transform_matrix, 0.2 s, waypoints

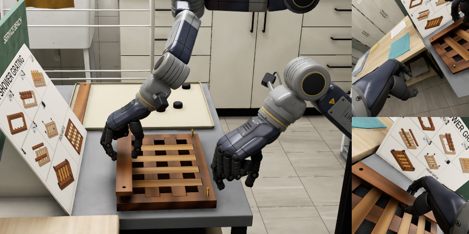R 593 -8 934, 0 -1 -100, 99 -14 0, 32, tips 15 22 125, 23 69 126, 7 69 125, -10 42 58, -21 41 53. L 420 311 1022, 0 0 -100, -100 0 0, 25, tips 14 -19 125, 15 -75 126, 7 -44 74, -10 -40 66, -21 -39 60. Base. Camera 733 1140 1545, -21 -89 -41, -98 22 2
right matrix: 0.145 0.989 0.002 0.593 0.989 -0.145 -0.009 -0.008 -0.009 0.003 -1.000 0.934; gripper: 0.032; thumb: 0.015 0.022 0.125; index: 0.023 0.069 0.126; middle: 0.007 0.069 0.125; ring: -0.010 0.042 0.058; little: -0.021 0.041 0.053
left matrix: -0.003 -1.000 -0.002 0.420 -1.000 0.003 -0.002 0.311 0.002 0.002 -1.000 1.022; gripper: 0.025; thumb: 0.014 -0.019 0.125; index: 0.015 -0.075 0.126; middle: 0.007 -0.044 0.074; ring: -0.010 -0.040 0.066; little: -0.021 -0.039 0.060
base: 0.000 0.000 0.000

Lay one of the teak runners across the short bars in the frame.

right matrix: 0.146 0.989 0.004 0.592 0.989 -0.146 -0.009 -0.008 -0.008 0.005 -1.000 0.934; gripper: 0.018; thumb: 0.015 0.030 0.123; index: 0.023 0.065 0.125; middle: 0.006 0.067 0.125; ring: -0.010 0.041 0.058; little: -0.021 0.040 0.053
left matrix: -0.006 -1.000 -0.001 0.420 -1.000 0.006 -0.002 0.311 0.002 0.001 -1.000 1.022; thumb: 0.015 -0.020 0.125; middle: 0.007 -0.043 0.074; little: -0.021 -0.039 0.059
